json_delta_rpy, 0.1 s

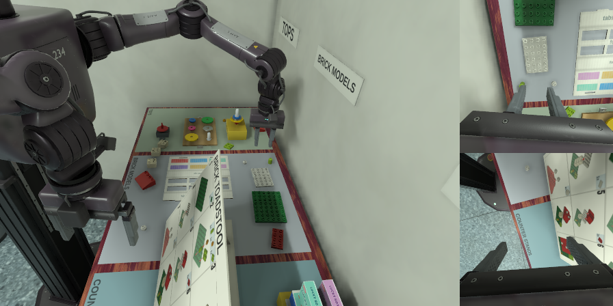R 331 -214 227, 0 0 -100, 99 14 0, 110. L 586 325 117, 0 0 -100, -99 -14 0, 38. Base. Camera 603 -465 642, -14 79 -59, 98 20 4

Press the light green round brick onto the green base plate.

{"right": {"position": {"x": 0.0, "y": 0.4, "z": 0.1}}, "left": {"position": {"x": 7.2, "y": 9.7, "z": -9.2}, "rotation": {"roll": 0.0, "pitch": 0.1, "yaw": 10.2}}}
